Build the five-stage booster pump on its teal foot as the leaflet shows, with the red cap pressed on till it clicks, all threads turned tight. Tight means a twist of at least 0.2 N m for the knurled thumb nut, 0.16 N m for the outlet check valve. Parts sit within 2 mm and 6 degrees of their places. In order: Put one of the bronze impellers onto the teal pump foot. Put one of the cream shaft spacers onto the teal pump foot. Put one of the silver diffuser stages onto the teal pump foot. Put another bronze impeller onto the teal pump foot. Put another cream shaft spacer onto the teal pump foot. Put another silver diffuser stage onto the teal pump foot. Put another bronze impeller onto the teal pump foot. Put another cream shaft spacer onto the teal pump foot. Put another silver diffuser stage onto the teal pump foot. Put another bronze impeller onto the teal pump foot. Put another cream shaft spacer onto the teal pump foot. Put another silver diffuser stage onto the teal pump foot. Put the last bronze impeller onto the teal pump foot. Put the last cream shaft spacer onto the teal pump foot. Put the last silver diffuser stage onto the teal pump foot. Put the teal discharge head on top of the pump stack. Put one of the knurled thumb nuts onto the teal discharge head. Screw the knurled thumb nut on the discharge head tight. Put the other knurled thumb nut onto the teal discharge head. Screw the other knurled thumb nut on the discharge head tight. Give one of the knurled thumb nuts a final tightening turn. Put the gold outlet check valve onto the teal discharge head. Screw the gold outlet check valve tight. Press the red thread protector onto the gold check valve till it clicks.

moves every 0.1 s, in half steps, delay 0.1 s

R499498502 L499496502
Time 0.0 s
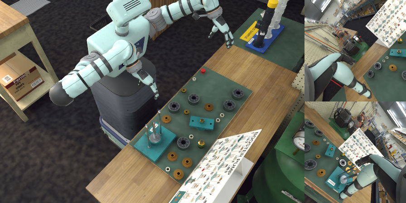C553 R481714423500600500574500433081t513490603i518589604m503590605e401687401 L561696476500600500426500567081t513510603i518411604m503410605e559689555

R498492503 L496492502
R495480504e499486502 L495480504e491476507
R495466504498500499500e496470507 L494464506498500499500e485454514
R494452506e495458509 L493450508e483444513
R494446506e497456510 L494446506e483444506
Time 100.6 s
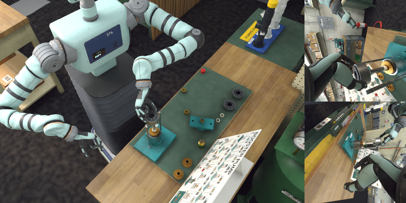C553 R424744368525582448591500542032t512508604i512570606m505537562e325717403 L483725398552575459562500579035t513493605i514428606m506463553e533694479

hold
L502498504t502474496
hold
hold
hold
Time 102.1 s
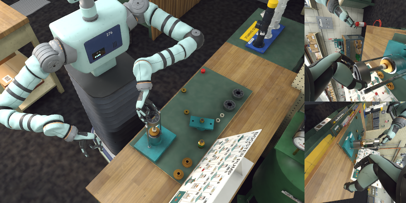C553 R424744368525582448591500542032t512508604i512570606m505537562e325717403 L484726398554573458562499579035t514493605i514428606m506463553e533695479

L501526503
L500536504
L500552504
L501564503
L501564503
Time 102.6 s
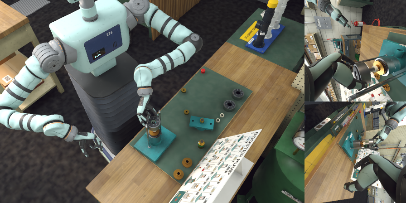C553 R424744368525582448591500542032t512508604i512570606m505537562e325716403 L484737398555572458562499579035t514493605i514428606m506463553e532702480

L498554503
L498536503
L500520504
L501508503
L501500503
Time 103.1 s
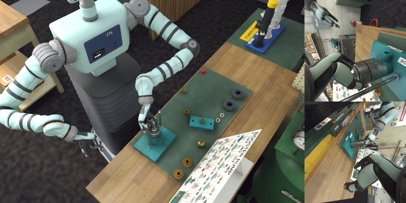C553 R424744368525582448591500542032t512508604i512570606m505537562e325716403 L484750397555572458562499579035t514493605i514428606m506463553e530711482

hold
hold
hold
R523500500498498499500t500498500i500502500 Lt500487499i500513499
R549506496498496499500 L498496503t500499500i500500501
R574512493498492499500 L492492509t500501500i500499500
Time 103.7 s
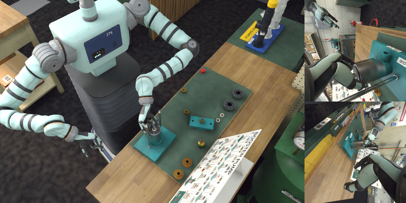C553 R424745368525582448590500543032t512508604i512570606m505537562e327717402 L484751398555572458562499579035t514493605i513428606m506463553e530711483

R591514491497490498500e585546460 L484486519t500502500i500499500e499496497
R600514492497490498500e596548464 L477476535498498499500t500502500i500499500e501498498
R603514491497490498500e597540470 L478468549500492500500t500503500i500498500
R603516491497490498500 L510474564500480500500t500503500m500501503
R600516492498490496500 L550486572500470500500m500501506
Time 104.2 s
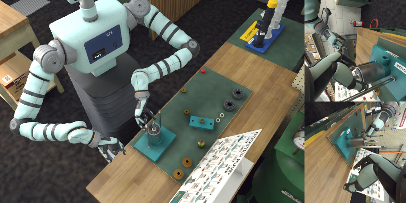C553 R450750364530580449586500550035t512507604i512572606m505537562e350728392 L480747404556572459560499580039t514496605i513425606m506463553e530711483

R602516493496490495500 L574494572499464502500m500501506
R602516493495490497500 L579498566500462500500t499500500m500500505
R601518495495490497500 L584506555500462500500m500500504e520506556
R600522499497490498500 L588516541500462500500e519502551
R598526507497490498500 L592524525500462500500e514502543
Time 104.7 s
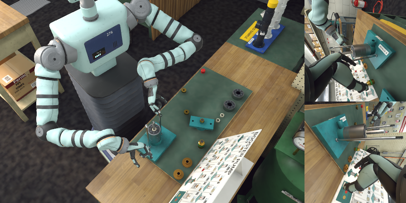C553 R475754361536578450582499558035t512507604i512572606m505537562e376732388 L496745421564572476535500594041t513498605i513424606m506464560e536715498

R596528515495490497500 L596530511502462501500e508502533
R594530521496490495500 L596536503502462501500e503504523
R593534528498490496500 L596538499500464500500e500504516
R589536530497490498500 L599538498498464499500e499504509
R585534530495492497500 L597538497498464499500
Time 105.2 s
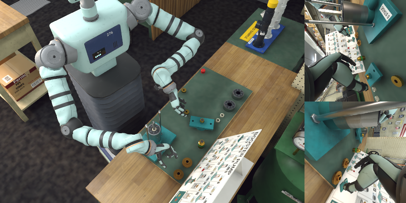C553 R505764365543576452575499566035t512507604i512572606m505537562e401732392 L525755425568573502497500600041t513497605i513424606m506464562e538715507

R569528525497494498500 L597538497500464500500
R550518518498494499500 L597536497500464500500
R524508510 L595536496500464500500
R504500505 L591536496499466502500
L574528497497474501500e492500474
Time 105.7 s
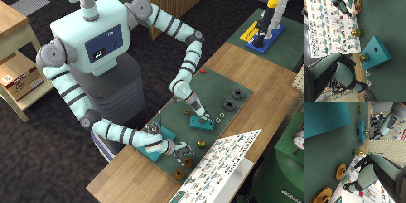C553 R522771370547575453571500571035t512507604i512572606m505537562e419728398 L552766425563574525463499593041t513497605i513424606m506464562e537718506

L552518498498482499500e495496476
L526506499500490500500
hold
hold
hold
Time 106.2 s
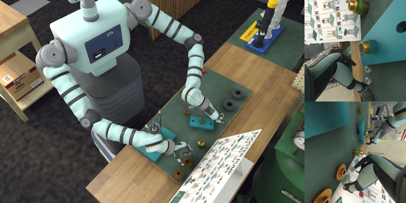C553 R522771370547575453571500571035t512507604i512572606m505537562e419728398 L565771425557574534449499586041t513497605i513424606m506464562e536717501

hold
L499498502
hold
R496496500
L497496501
R495496501
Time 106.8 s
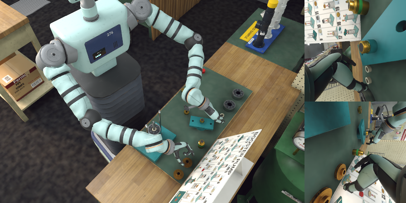C553 R522771370547575453571500571035t512507604i512572606m505537562e419728398 L565772425557574534449499586041t513497605i513424606m506464562e536717502

hold
hold
R487496487498498499500
R472496472499494497500
R458496457501490498500
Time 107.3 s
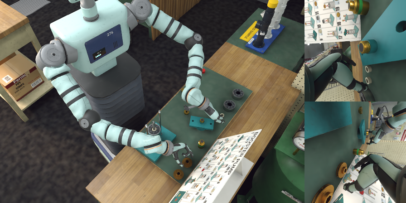C553 R520771368548574453570500572035t512507604i512572606m505537562e418729397 L565772425557574534449499586041t513497605i513424606m506464562e536717502

R448496446500488500500
R456496453500490500500
R468496467500494500500
R481496484
hold
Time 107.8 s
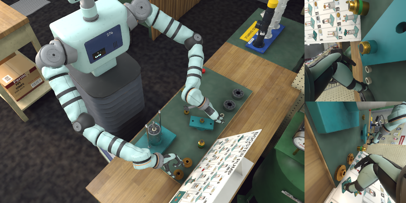C553 R510771356552574457564500577035t512507604i512572606m505537562e413727393 L565772425557574534449499586041t513497605i513424606m506464562e536717502

R499496502
hold
hold
hold
R499510502500498500500
R499524502
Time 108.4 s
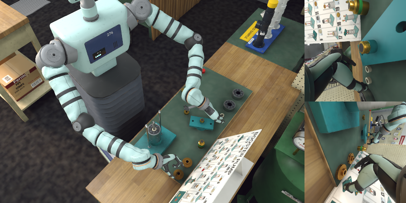C553 R510771356552574457564500577035t512507604i512572606m505537562e412727393 L565772425557574534449499586041t513497605i513424606m506464562e536717502

R499526502
R499520502
R498516503
R496514502
R496508502
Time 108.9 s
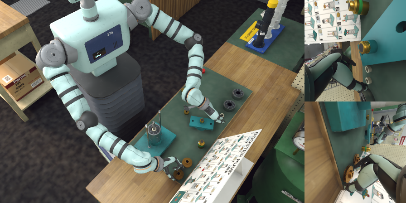C553 R511777356552574458563500578035t512507604i512572606m505537562e416727395 L565772425557574534449499586041t513497605i513424606m506464562e536717502

hold
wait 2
Rt500505500i500496500
hold
Rt500505500
Rt500504500i500496500
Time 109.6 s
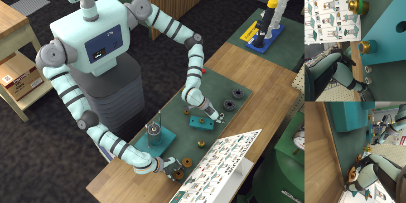C553 R511780356552574458563500578030t512510604i512569606m505537562e417727396 L565772425557574534449499586041t513497605i513424606m506464562e536717502

Rt500504500i500495500
Rt500499500i501500500
Rt501505499i501494499m500500499
Rt501512498i502488498m500500497
Rt501517497i501484497
Rm500500497
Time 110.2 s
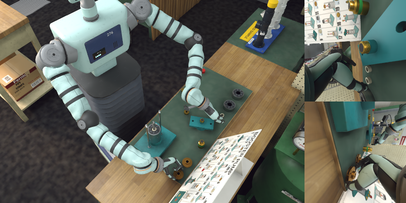C553 R511779356552574458563500578026t513513604i513566605m505537561e417727396 L565772425557574534449499586041t513497605i513424606m506464562e536717502

Rt501518497i502483497m500500497
hold
R499486502m500500497
R499468502
R493444508
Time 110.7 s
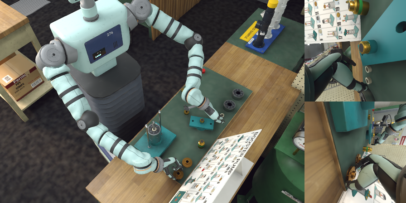C553 R511779356552574458563500577025t512514604i513565605m505537557e417727395 L565772425557574534449499586041t513497605i513424606m506464562e536718502

R482420519m500500498
R474404531
R469402540500502500500
R468404546m500501498
R470404547
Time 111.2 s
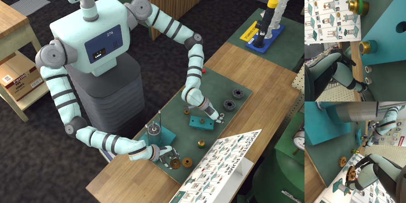C553 R506758362551574457564500577025t512514604i513565605m505537554e403728389 L565772425557574534449499586041t513497605i513424606m506464562e536717502

R471404545501500498500
R469404544
R464406548
R460412555502502501500
R455424564
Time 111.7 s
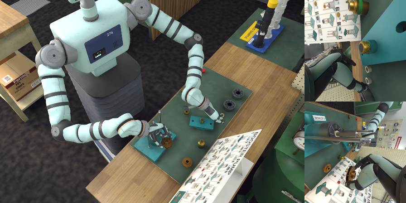C553 R498733375552574456565500576025t512514604i513565605m505538552e393722382 L565772425557574534449499586041t513497605i513424606m506464562e536717502

R449438574e475484487
R446452579500500500500
R444466583500502500500
R455498568t503517497
R477542535
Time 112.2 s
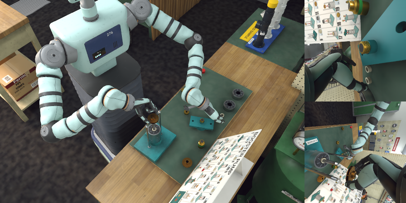C553 R484719394550573455566500575025t512514604i513565605m505538552e386717378 L565772425557574534449499586041t513497605i513424606m506464562e536717502

R500558507502500501500
R518540490
R518520485e511518513
Re507512509
hold
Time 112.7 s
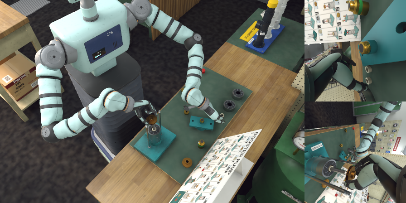C553 R484729397550574455567500575025t514514604i513565605m505538552e384725382 L565772425557574534449499586041t513497605i513424606m506464562e536717501

R498496503
hold
hold
hold
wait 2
R501502503498502499500t500517497i501484497 Lt500499500i500501500
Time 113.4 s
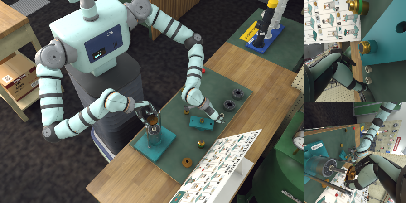C553 R484729397550574455567500575025t514514604i513565605m505538552e384725383 L565772425557574534449499586041t513497605i513424606m506464562e536717501

R503510502496504500500 Lt500494500i500507500
R503516502 Lt500490500i500510500
R501520503 Lt500490500i500510500
R499530502 Lt500491500
R497540501 L497498501t500493500i500505500
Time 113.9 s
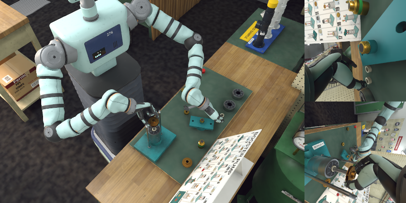C553 R485733397549573453568501573025t514514604i513565605m505538552e384727384 L565772425557574534449499586028t513489605i513433606m506464562e536717501

R499548502 L497508498499500497500t500497499i500507499
R499548502 L495520497t500501500i500503500
R499534502 L497522498t500497499i500504499
R499520502 L498520499t500499500i500499500
R499508502 L497518501
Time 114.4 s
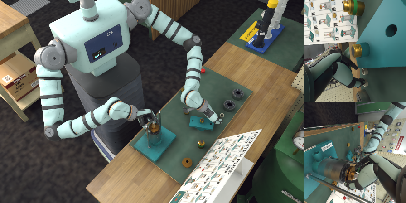C553 R485745397549573453568501573025t514514604i513565605m505538552e381734389 L564775424558574534449500586020t513484605i513440605m506464562e534719500

L499514502
L499506502
hold
hold
hold
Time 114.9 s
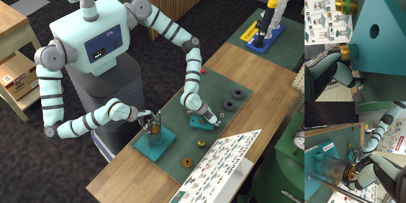C553 R485747397549573453568501573025t514514604i513565605m505538552e381734389 L564779424558574534449500586019t513483604i513440605m506464562e533721499

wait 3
L498498499
R502498501
hold
L499496502
hold
R499496502t500509499i501492499 Lt500495500i500504500
Rt500501500i500500501
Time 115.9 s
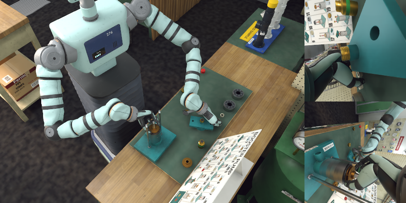C553 R485747397549573453568501573025t514513604i513565605m505538552e381734389 L564779424558574534449500586019t513483604i513440605m506464562e533721499

R494494506t500499500i500501500 Lt500495500i500505500
R487490511t500499500i500501500 Lt500496500i500505500
R471484518500502500500t500498500i500502500 Lt500496500i500505500
R451474524t500497500i500502500e468500499 Lt500496500
R434474509502506501500t500496500i500502500m500499503e449494500 Lt500498499
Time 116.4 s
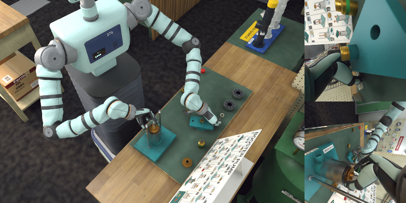C553 R482745399549573453568501573028t514512605i513567605m505538552e379734389 L564779424558574534449500586009t513476604i513446605m506464562e533721499

R421486476505512503500i500502500m500500505e425486497 Lt501494498i501507498m500500499
R414496453507516504500t499499500m500500505 Lt501494498i501508497m500500497
R412502445505518503500m500500505 Lt500493499
R413502443505520503500m500500505 L499486502i501507498m500500497
R413500443505520503500m500499504e408464517 L499468502t500492498m500500497
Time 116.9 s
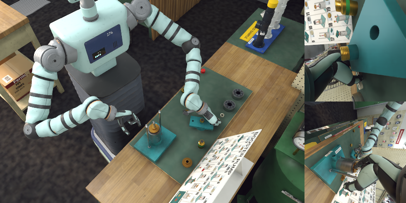C553 R464742394543576451575500566033t513508605i513570606m505537557e358729389 L564779424558574534449500586006t513475604i513449605m506464560e533721499

R413500446505518503500e412460522 L487446499500506500500
R413502446505518503500m500500501e417454525 L466426494500514500500t501491498i501508498m500500497
R413502446504518505500e424452527 L448416490500522500500i501510497
R414500444504518505500e431452529 L435418487500528500500t501489497i501511496m500500497
R425500450505516503500e446458528 L430418484500530500500t501488496i502512496
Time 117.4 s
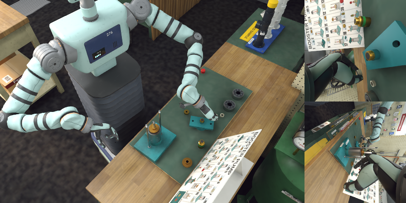C553 R437744377531580448586499551032t513508605i513570606m505537562e333717396 L557764422561574528458500591005t513474604i513449605m506464556e537716502

R443500463503514502500 L429418483500532500500i502512496m500499498
R464500478501510503500 L429420483500532500500t502486496i502513496
R485498491 L430420484500532500500e509464485
L430420484503532499500
L427422482502532501500t501489497i502512496
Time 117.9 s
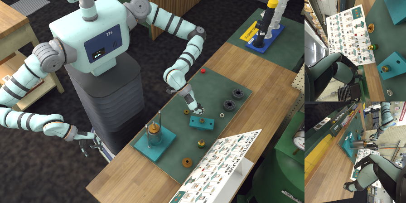C553 R424744368525582448591499542032t513508605i513570606m505537562e324710401 L538742416567574508487501599005t513473604i513449605m506463553e540708502

L422426479500532500500t501491498i502510497
L416436478500532500500t500494498i501507498
L411446473500532500500t500495498i501506498
L407456468500534500500t500497499i500504499m500500501
L406466467500534500500m500500502
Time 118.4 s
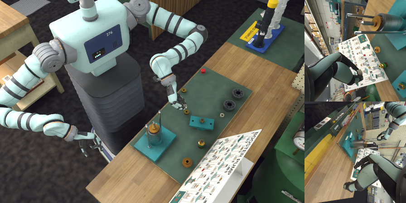C553 R424744368524582448591500542032t513508605i513570606m505537562e324710401 L516725409567573488518500598006t513474604i513449605m506463553e539700493

L404474466500532500500t501492498i501507498
L404480466499532502500t501488497i502511496
L405484469499532502500t501489497m500500499
L420508482500532500500t501489497
L447542503500532500500t501488496i502511496
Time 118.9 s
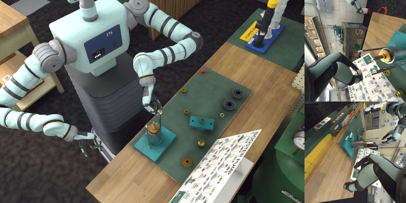C553 R424744367524582448591500542032t513508605i513570606m505537562e324710401 L489718398560573468547500588006t513474604i513449605m506463555e531698478

L478554510499526502500t501486496i502513496m500500499
L510542499499514502500
L518524492t501486495i502514495
Lt501487496i502513495
L502498501t501490497i501511496
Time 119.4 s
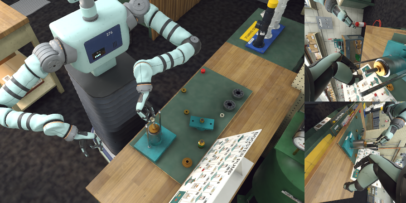C553 R424744368524582448591500542032t513508605i513570606m505537562e324710401 L484729397554573458562500579005t513473604i513449605m506463553e531705480

Lt501492498i501509497
hold
hold
hold
hold
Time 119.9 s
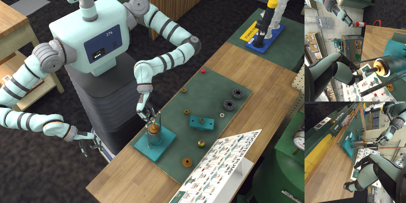C553 R424744368524582448591500542032t513508605i513570606m505537562e324710401 L484729397554573458562500579006t513474604i513449605m506463553e531705480

hold
L503504502498500503500t501492498i501508498
L505512503499500506500
L504514505
L502516504t501493498i501508498
